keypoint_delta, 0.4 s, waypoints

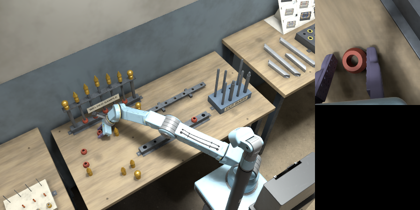R -421 1545 1037, -70 71 -11, -16 0 99, 44. Base. Camera 1562, -4 79 61, 100 6 0

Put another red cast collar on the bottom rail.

R500500500493500544507499456 B500500500
